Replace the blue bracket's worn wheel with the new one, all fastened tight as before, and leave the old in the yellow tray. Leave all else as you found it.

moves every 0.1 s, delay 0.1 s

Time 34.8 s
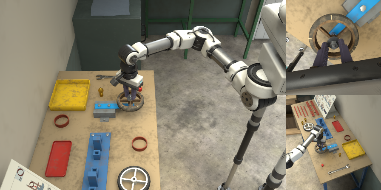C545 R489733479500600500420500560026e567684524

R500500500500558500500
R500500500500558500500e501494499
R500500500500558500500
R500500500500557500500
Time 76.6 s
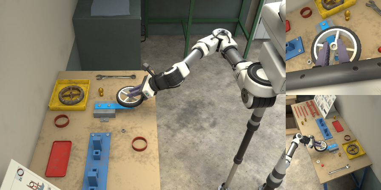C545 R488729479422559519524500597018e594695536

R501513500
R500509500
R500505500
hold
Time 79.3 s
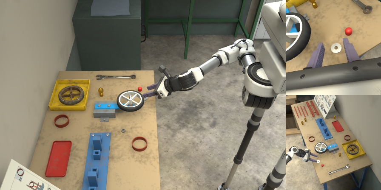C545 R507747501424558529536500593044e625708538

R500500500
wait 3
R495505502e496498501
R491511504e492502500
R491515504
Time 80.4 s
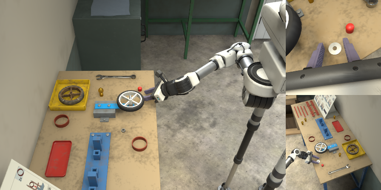C545 R504754502424559529536500593044e622713537

R500502500
hold
R500500500500500499460
R500500500500500499460
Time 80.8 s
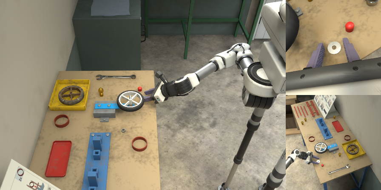C545 R504755502424559529536500593044e622714537

R500500500500500500460
hold
R500500500500500500461
hold
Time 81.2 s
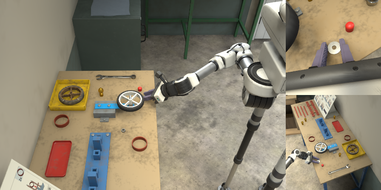C545 R504755502424559529536500593028e622714537

hold
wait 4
R500489499
R500477499500499500500
R498462497500497500500e499472504
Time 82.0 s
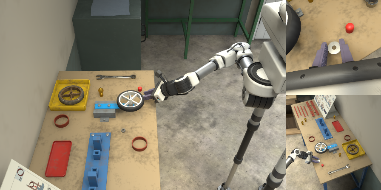C545 R504752502425559529536500593028e622713537

R496455495500496500500e497466504
R492451489500496500500e488465503
R488454483500496500500
R482461475500496500500e470472501
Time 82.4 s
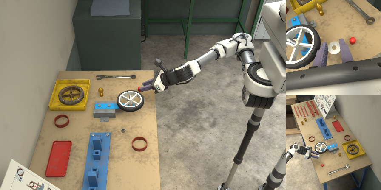C545 R502735499423559525531500595028e620701539

R478469469500496501500
R475482465500496501500
R474493465500496501500
R479501471
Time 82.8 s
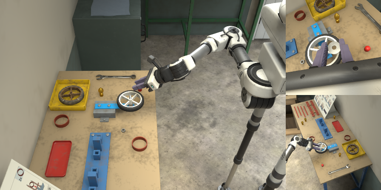C545 R493724486422559521526500597028e606692538

R485504480500498500500
R493503490
hold
R500500500
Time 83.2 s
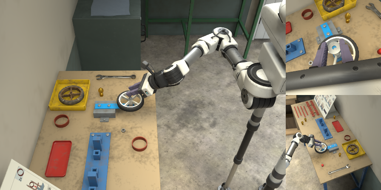C545 R488725479421559519523500597028e594693536

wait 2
R500503500
R500507500
R500509500
R500508500
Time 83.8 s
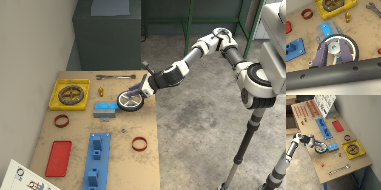C545 R488726479421559519523500597028e594694536

hold
hold
hold
R500506500e500499500
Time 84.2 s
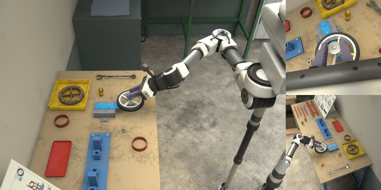C545 R488728479421559519523500597028e594695536

R500512500
R500513500
R500510500
R500506500
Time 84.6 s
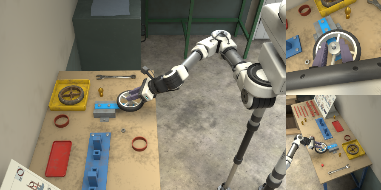C545 R488732479421559519523500597028e594696536

hold
hold
R500501500500500500517
hold
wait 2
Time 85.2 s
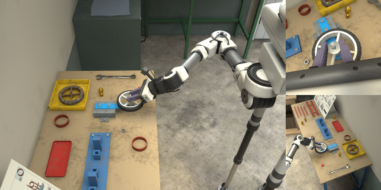C545 R488733479421558519523500597028e594697536

hold
hold
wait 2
R500488500
R500478499501500499500
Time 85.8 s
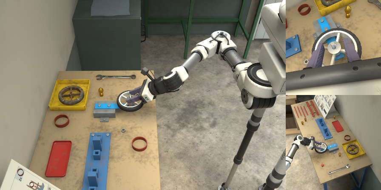C545 R488733479421559519523500597045e594697536

R499477496504497495500
R497486491506493490487
R496494486508491487500
R496500483508489486500
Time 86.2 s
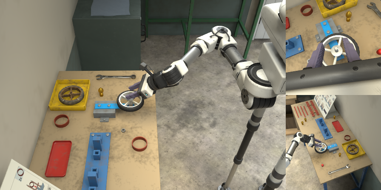C545 R487726478424563518519494598045e591689535

R495504482508488485500
R495505482508488485500
R495507482508488486500
R496508483507487486500
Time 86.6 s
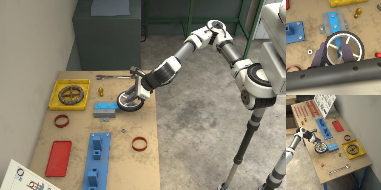C545 R485727471436575515501480598032e582680531

R496508484506486486500
R496509484506486486500
R496510484506486486500
R497510484505486486500
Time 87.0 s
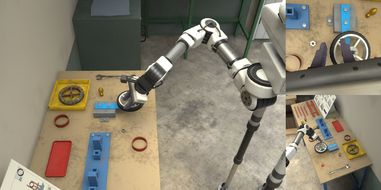C545 R484730464449585512478473594032e573676525

R497511485504486487500
R497512485503485487500
R497513486503485487500
R498514487502484487500
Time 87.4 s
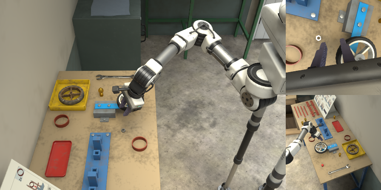C545 R482735458463593509455474585032e564675520

R499515488502484487500
R499515489501484487500
R499516490500484488500
R500517492500484488500
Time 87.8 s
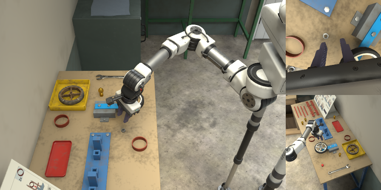C545 R482740453479598505433482572032e557678515

R501518494499484488500
R501516495499485489500
R501514498498488492500
R501509499499492494500
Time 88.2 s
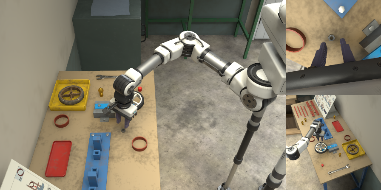C545 R482748450495600501416495555032e551683511

R501505500499496497500
hold
hold
hold
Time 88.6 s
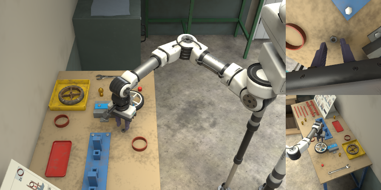C545 R482750450500600500412500548032e550686510

hold
R500509500
R500518500
R500520500
R500515500
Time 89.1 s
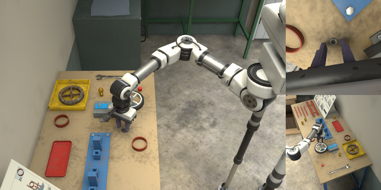C545 R482755450500600500412500548032e550687510

R500508500
hold
hold
R500500500500500500468
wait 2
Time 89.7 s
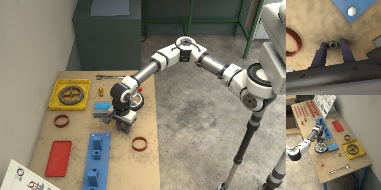C545 R482757450500600500412500548032e549689510

hold
hold
hold
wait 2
R500488500500497500500
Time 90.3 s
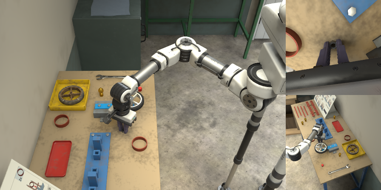C545 R482757450500600500412500548016e549689510

R500474501500493500500
R501461506500487500500
R503456512500482500500
R505456520500479500500
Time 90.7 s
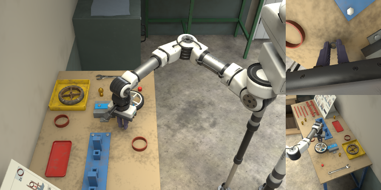C545 R483749451500600500408500540016e550685511

R507459526500479499500
R508465532500479499500
R509471537501480500500
R510480542500480500500
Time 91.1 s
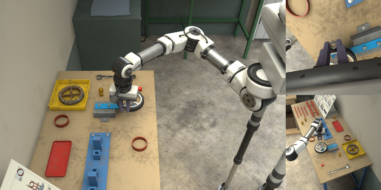C545 R485732461500600500401500511016e557678515

R511487542500481499500
R508496534500485499500
R505503522501486500500
R502505511501473500500
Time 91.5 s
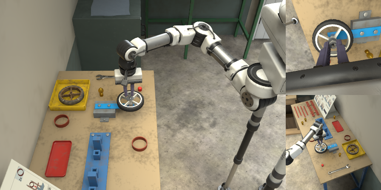C545 R489726476500600500401500486016e566677522

R501503504500457500500
R500501500500448500500
R500500499500446500500
R500500499500446499500
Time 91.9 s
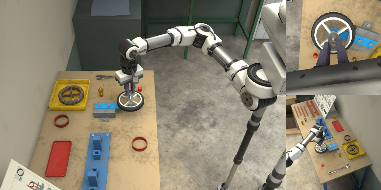C545 R489727479500600500421500439016e568681524

R500500500500446499500
R500500500500446500500
R500500500500449500500
R500500500500467500500
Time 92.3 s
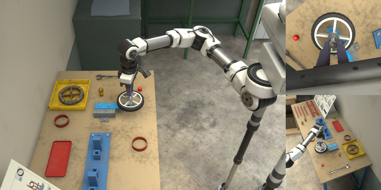C545 R489727479500600500484500401016e567684524

R500500500500486500500
hold
hold
hold
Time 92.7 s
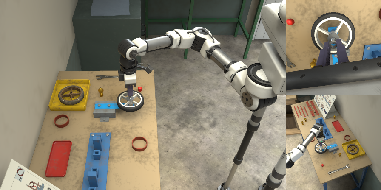C545 R489727479500600500514500401016e567685524

R500503500
R500507500
R500509500
R500508500
hold
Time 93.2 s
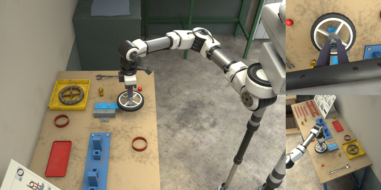C545 R489729479500600500514500401016e567686524

hold
R500500500
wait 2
R500503500
R500506500
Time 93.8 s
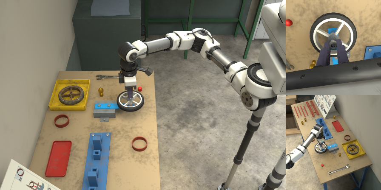C545 R489731479500600500514500401016e567686524

R500508500
R500507500
hold
hold
